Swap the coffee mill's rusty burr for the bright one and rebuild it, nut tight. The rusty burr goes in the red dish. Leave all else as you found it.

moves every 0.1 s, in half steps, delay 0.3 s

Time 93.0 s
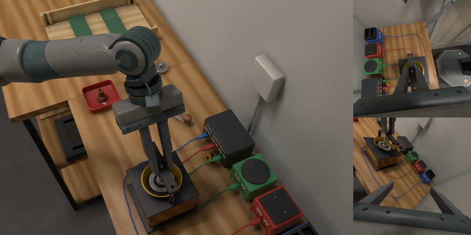C554 R512667276555563554583458463128e394647223 L497663335516592465409500458022e405624377

L497500505
L497502503
L498504501
hold
L498506501
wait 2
L495502503
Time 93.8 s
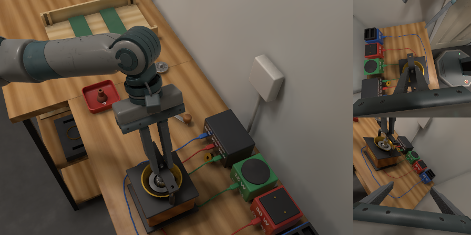C554 R512667276555563554583458463128e394647223 L497663336517592464409500458022e405624377

hold
L496500501
hold
L496500499
L498500499
L500500500
hold
L499500502
L499500504
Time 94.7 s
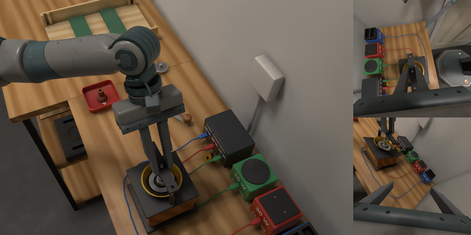C554 R512667276555563554583458463128e394647223 L497663336517592465410500457022e405624377

hold
L497500505
L497502503
L498504501
L498506501
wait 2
L495504503
L495502503
L496500501
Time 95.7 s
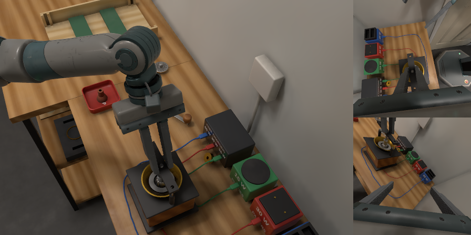C554 R512667276555563554583458463128e394647223 L497663336517592464409500458022e405624377

hold
L496500499
L498500499
L500500500
hold
L499500502
L499500504
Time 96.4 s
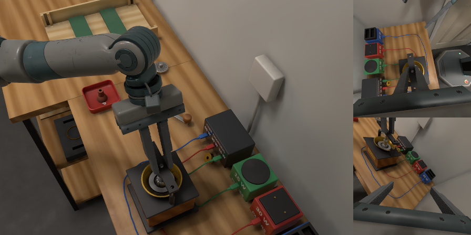C554 R512667276555563554583458463128e394647223 L497663336517592465410500457022e405624377

L498500506
L497502505
L497502503
L498504501
L498506501
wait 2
L495504503
L493502502
L494500500
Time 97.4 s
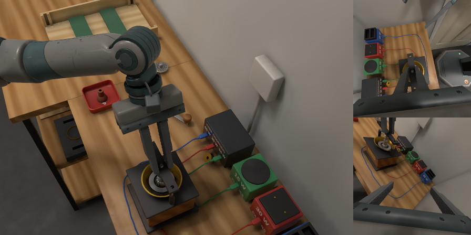C554 R512667276555563554583458463128e394647223 L497663336517592464409500458022e405624377

hold
L496500499
L499500498
L502500501
hold
L501500504
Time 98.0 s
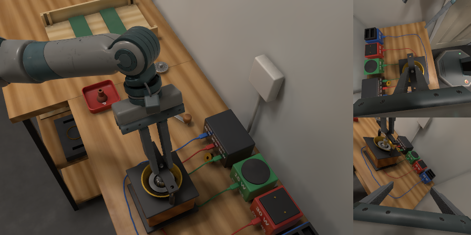C554 R512667276555563554583458463128e394647223 L496663335517592465410500457022e405624377

hold
L498500506
L497502505
hold
L498504501
L498506501
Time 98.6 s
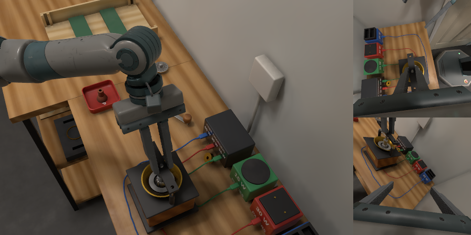C554 R512667276555563554583458463128e394647223 L497663335516592464409500458022e405624376

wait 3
L498500501
L498496501
L498494501
L496494499
hold
hold
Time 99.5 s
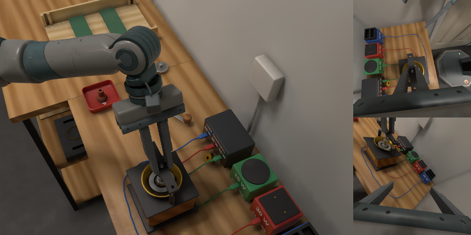C554 R512667276555563554583458463128e394647223 L497663336517592464409500458022e405624376

hold
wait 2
L499498498
L499502498e501498504
L498506499
L498506501
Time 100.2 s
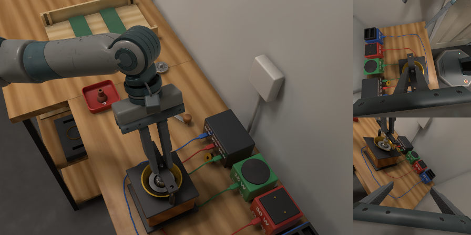C554 R512667276555563554583458463128e394647223 L496662335516592465409500457022e405624376

hold
hold
hold
L498510499
L498522499
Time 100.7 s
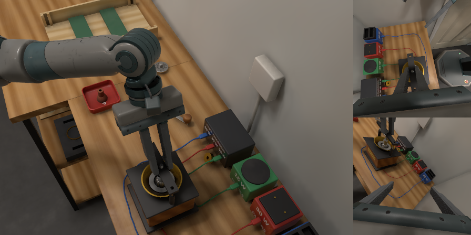C554 R512667276555563554583458463128e394647223 L496664335516592465409500457022e405624377

L496526499
L498520499
L498510499
hold
hold
hold
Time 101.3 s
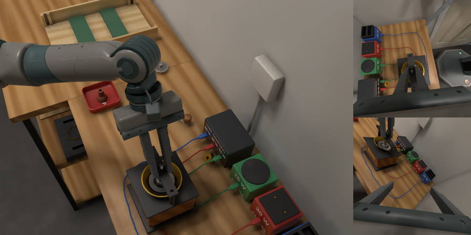C554 R512667276555563554583458463128e394647223 L496668335516592465409500457022e404625376

L498502499
L498506499
L498508499
L498506499500500500520
hold
hold
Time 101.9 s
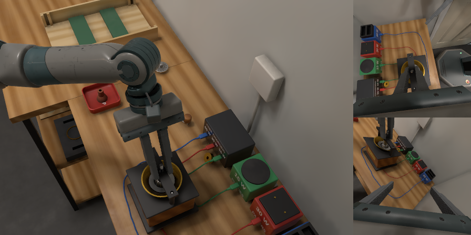C554 R512667276555563554583458463128e394647223 L496669335516592465409500458022e404625376

hold
L498496499
L498480499
L498458499
L498436501
L497428505500498500500
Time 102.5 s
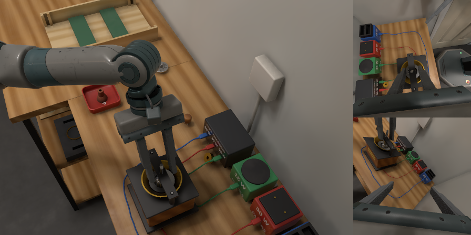C554 R512667276555563554583458463128e394647223 L496670335516592465409500458042e404625376

L498440531502494501500
L498466562502488501500
L498504593501482502500e482490545
L496536611501478502500
L496554619503476503500
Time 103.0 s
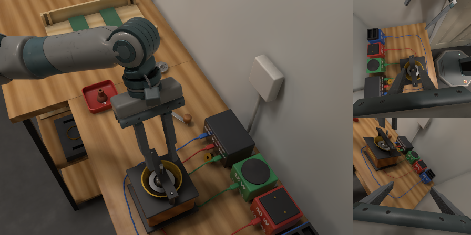C554 R512667276555563554583458463128e394647223 L496658338517592466410500456042e406623378

L496560619503476503500
L498560617504476501500
L498560617504476501500
L498560617504476501500
L498560617502476501500
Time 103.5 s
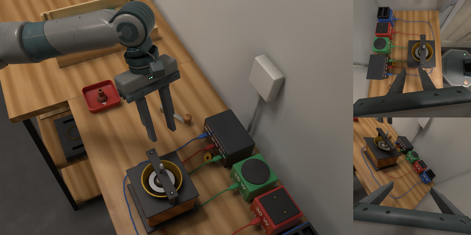C554 R512667276555563554583458463128e394647223 L496667362520593470419499441042e400622386

L498560617502476501500e489488526
L498560617502476501500e495484526
L498558617504476499500e502482523
L498558611504476499500
L497558588502482499500
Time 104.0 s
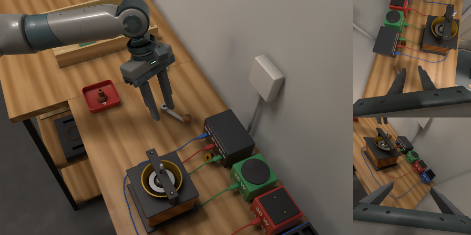C554 R512667276555563554583458463128e394647223 L496680388524594475431499428042e396621392

L497554559502488499500
L499538529
L499518510502496501500
hold
hold
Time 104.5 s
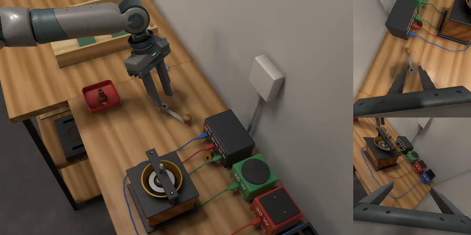C554 R512667276555563554583458463128e394647223 L496693408527594479441499419042e397618396

hold
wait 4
L499496496
hold
hold
hold
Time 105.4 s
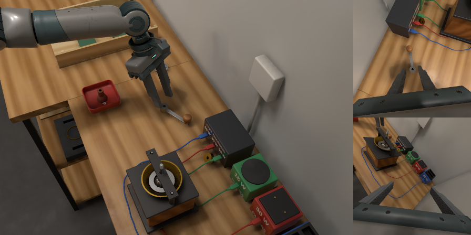C554 R512667276555563554583458463128e394647223 L496695408527594480442500418042e398618395

L499522498
L499544496
L499554496
L501542496
L499522498
L498508499
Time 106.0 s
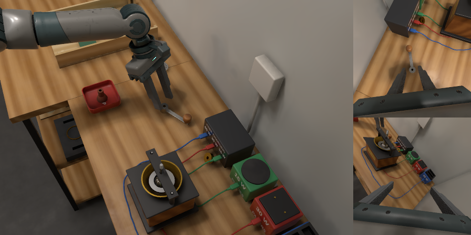C554 R512667276555563554583458463128e394647223 L496698408527594480442500418042e399618394

hold
hold
hold
L499498498500500500460
L499498498500500500460
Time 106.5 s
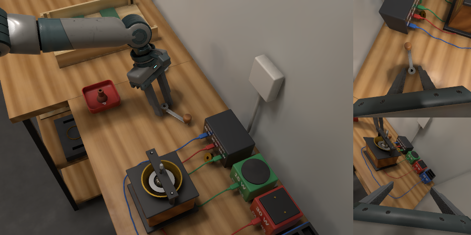C554 R512667276555563554583458463128e394647223 L497704408527594480442500418042e401618392

L499498498501500498463
hold
hold
hold
L498482499
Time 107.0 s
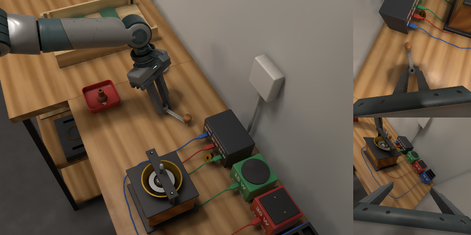C554 R512667276555563554583458463128e394647223 L497704408528594480442500418023e401618392

L497464495
L500434477500504500500
L498414452498510499500
L498408421498516499500e482508506
L497414396496522499500e488510497
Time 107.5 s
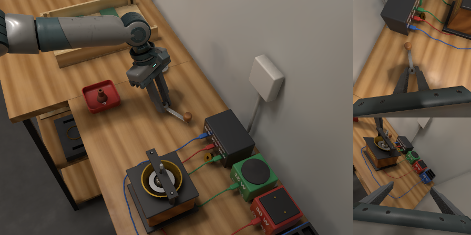C554 R512667276555563554583458463128e394647223 L497701407528594481442500418023e399619393

L496420381496526499500e499508489
L498424375494526498500e507508483
L498424375494526498500
L498424375494526498500
L498422375494526498500
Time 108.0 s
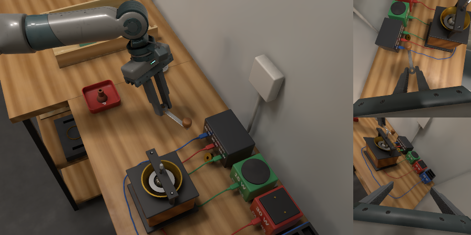C554 R512667276555563554583458463128e394647223 L496683389526594476431500427023e395621393

L499422378495526497500
L500424376495526497500
L497424377495526497500
L497426377493526496500e540492467
L498434384493526496500
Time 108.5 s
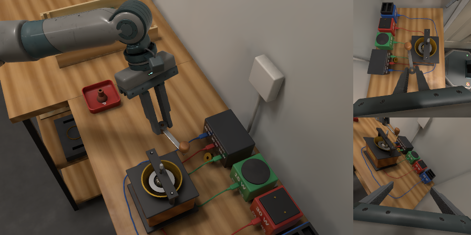C554 R512667276555563554583458463128e394647223 L496667362522592469419499442023e398623388

L498470406495520497500
L498506437497514497500
L498520468
L497514489
hold
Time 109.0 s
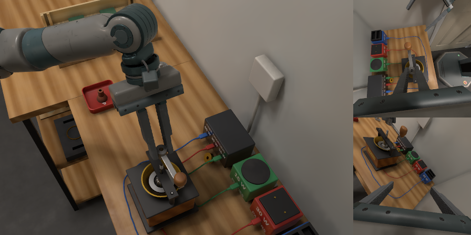C554 R512667276555563554583458463128e394647223 L496655338518591462410500457023e405622380

hold
L498498499
hold
hold
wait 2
L498498501
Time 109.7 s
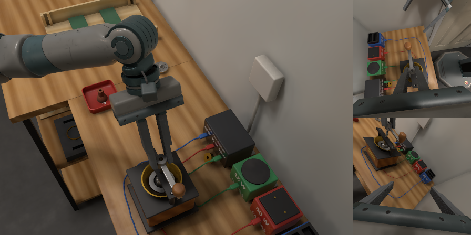C554 R512667276555563554583458463128e394647223 L496657335518590461409500459023e405623378

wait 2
L498500501
L497502503
L497506503
L496506501
L496506499
L498506499
hold
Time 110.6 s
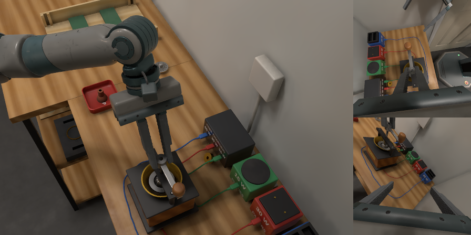C554 R512667276555563554583458463128e394647223 L496658336518590461409500459023e405623378

hold
hold
L500504500
L500502500
L500502500500500500500
L499502502
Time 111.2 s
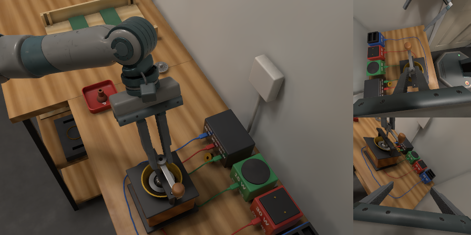C554 R512667276555563554583458463128e394647223 L496659336518590461409500459023e404624378

L498500501
L495498503
L494496500
hold
L494496498
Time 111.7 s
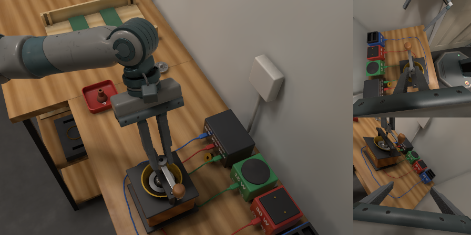C554 R512667276555563554583458463128e394647223 L496659336518590460409500459023e404624378

L497496497
hold
L499496498
L498498499
L498500501
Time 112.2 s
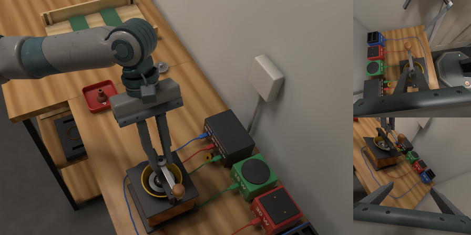C554 R512667276555563554583458463128e394647223 L496659336518590461409500459023e404624378

hold
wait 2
L498508501
L496516501
L496520501
L496516501
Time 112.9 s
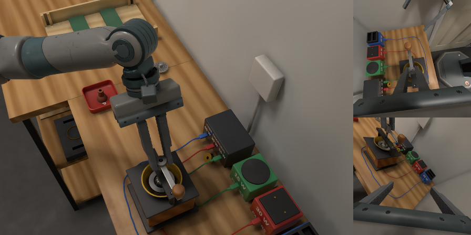C554 R512667276555563554583458463128e394647223 L496660336518590461409500459023e404624378

hold
hold
hold
hold
L498500501
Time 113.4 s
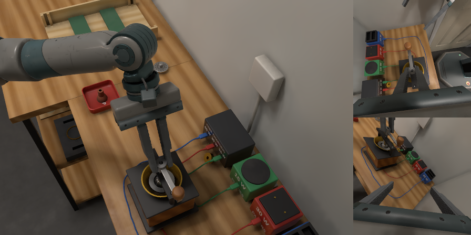C554 R512667276555563554583458463128e394647223 L496662336518590460409500459023e403625378

L498496499
L498494499
hold
L498500499
L496506499
hold
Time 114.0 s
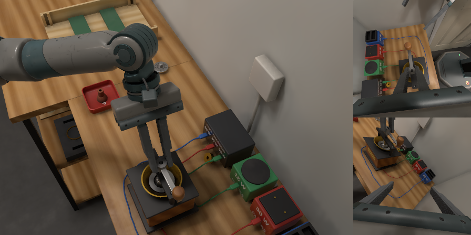C554 R512667276555563554583458463128e394647223 L496662336518590461409500459023e403624378

L496506499
hold
hold
L496502499
L497500497
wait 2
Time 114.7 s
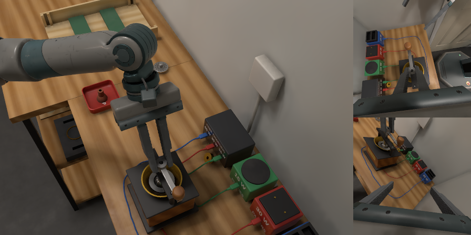C554 R512667276555563554583458463128e394647223 L496662336518590460409501459023e403625378

hold
L499500498
L499502498
L498502499
hold
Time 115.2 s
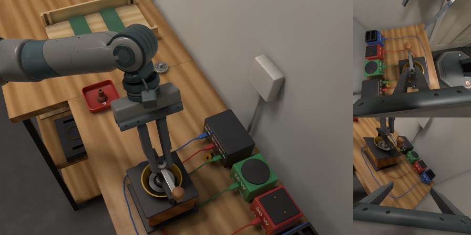C554 R512667276555563554583458463128e394647223 L496663336518590461409500459023e403625377

hold
hold
L498510499
L498520499
L498524499
L498520499
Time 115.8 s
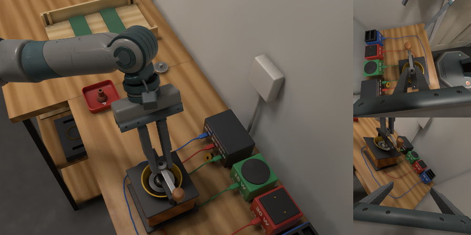C554 R512667276555563554583458463128e394647223 L496663336518590461409500459023e403625377

hold
hold
L498500499
hold
hold
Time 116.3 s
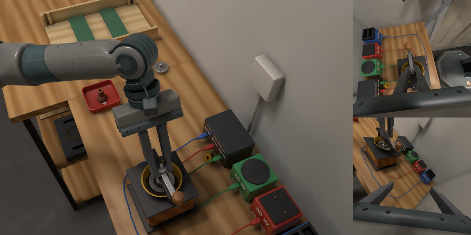C554 R512667276555563554583458463128e394647223 L496668336518590461409500459023e402626377

L498500499500500500519
hold
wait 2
L498488499
L498470499
L498448499
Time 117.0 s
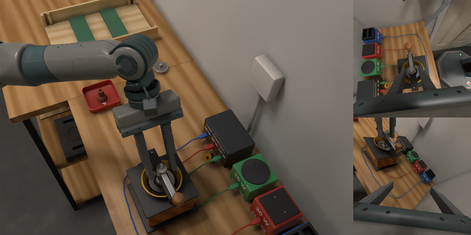C554 R512667276555563554583458463128e394647223 L496668336518590461409500459042e402626376

L498432499e519482515
L509434513504500499494
L528446534511498499500
L553474559519498499500
L569508576525496498500
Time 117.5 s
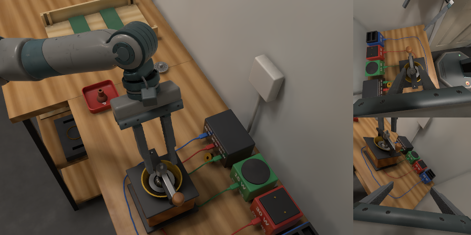C554 R512667276555563554583458463128e394647223 L496659336518590461409500459042e404624378

L577534584528496497500
L578548587530496496500
L575558584530496496500
L569572576530496496500
L555588560526496495500
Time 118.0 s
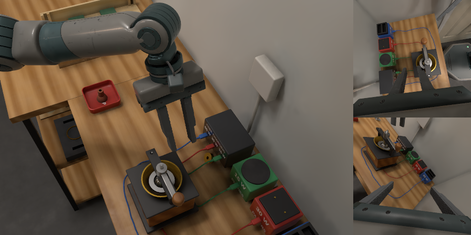C554 R512667276555563554583458463128e394647223 L509658349520595475410508457036e413616381

L535604540524496494500e520496470
L519606522520496495500e513504468
L507594512516498496500
L505576505
L503562505
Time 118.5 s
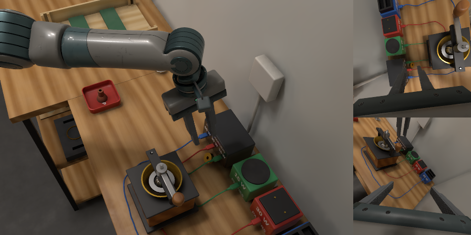C554 R512667276555563554583458463128e394647223 L522676363522597495411518458036e422610377

L503554503
L504548501
L504536501
hold
hold
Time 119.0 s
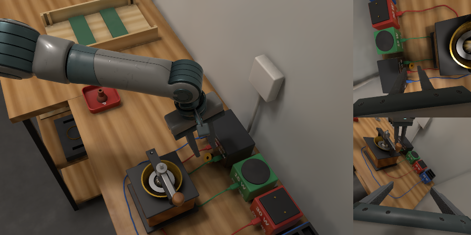C554 R512667276555563554583458463128e394647223 L524692364524597500412521458036e424611371

L496498501
hold
hold
hold
hold
